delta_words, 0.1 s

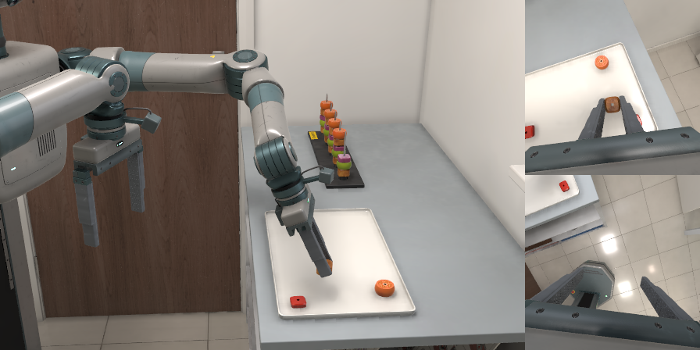R -261 569 1066, 0 100 0, -41 0 -91, 128. L 130 751 1214, 41 91 -5, -13 0 -99, 32. Base. Camera 1644, 0 41 91, 100 0 0

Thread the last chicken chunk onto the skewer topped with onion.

R away 1 tipaway 0 L right 14 up 25 away 69 ccw 1 close 2
